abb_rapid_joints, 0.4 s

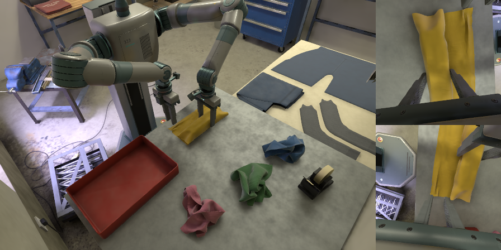R joints 117 29 -121 128 -86 63 3, 486 -121 79, 9 0 -100, 100 -2 9, 31. L joints 110 13 -124 100 -73 59 -14, 577 25 29, 0 0 -100, -100 2 0, 67. Torso joints 659. Base. Camera 1134 -585 887, -51 45 -73, 70 71 -5
T_ROB_R: MoveAbsJ [117.2,29.1,-120.9,127.6,-86.2,62.9,3.5], vmax, fine, tool0;
T_ROB_R: g_MoveTo 31.0;
T_ROB_L: MoveAbsJ [110.2,12.6,-123.7,100.0,-73.3,59.1,-14.3], vmax, fine, tool0;
T_ROB_L: g_MoveTo 66.5;
Set_torso [659.0];
Set_base [0.0,0.0,0.0];

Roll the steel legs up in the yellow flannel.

T_ROB_R: MoveAbsJ [117.1,28.9,-120.9,127.2,-85.5,63.2,2.9], vmax, fine, tool0;
T_ROB_L: MoveAbsJ [110.7,12.7,-123.4,100.2,-72.9,59.5,-14.4], vmax, fine, tool0;
Set_base [0.2,0.0,0.0];
